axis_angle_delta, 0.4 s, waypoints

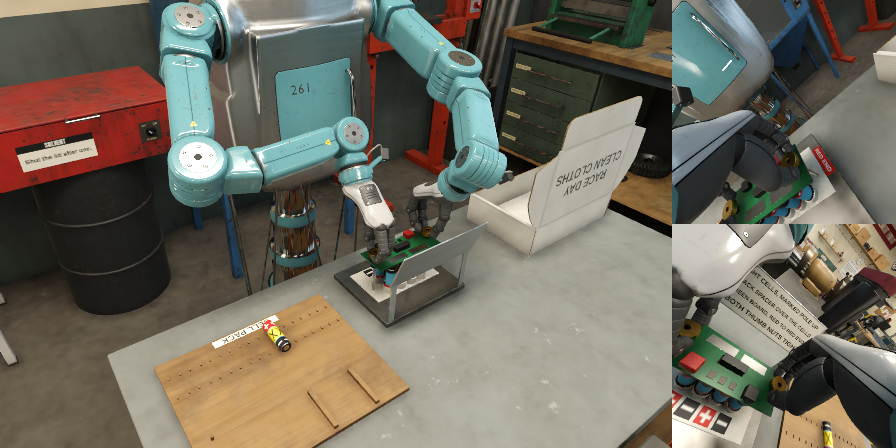R 427 -85 977, 1 0 -100, 97 -22 1, 18, tips 15 30 124, 24 63 125, 6 63 125. L 436 51 977, 0 0 -100, 100 -1 0, 18, tips 15 -30 124, 24 -64 125, 6 -63 125. Base. Camera 994 -622 1557, -66 51 -55, 61 79 0

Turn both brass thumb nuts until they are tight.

right position: 0.2 -0.1 0.7; rotation: -0.01 0.01 1.00 38.6; gripper: 2.4; thumb: -0.1 -0.3 0.0; index: 0.0 0.3 0.0; middle: 0.0 0.3 0.0
left position: 0.0 0.1 0.7; rotation: 0.01 0.00 1.00 38.7; gripper: 2.3; thumb: 0.0 0.3 0.0; index: 0.0 -0.3 0.0; middle: 0.0 -0.3 0.0
base: 0.0 0.0 0.0
